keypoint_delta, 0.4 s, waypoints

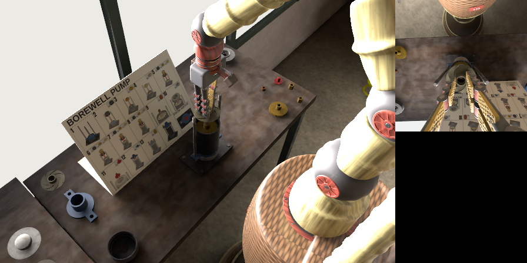R 24 804 681, 0 100 0, -67 0 -74, 25. Base. Camera 1060, 0 81 59, 100 1 0

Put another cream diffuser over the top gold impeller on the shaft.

R499546502483499479516499516 B500501500
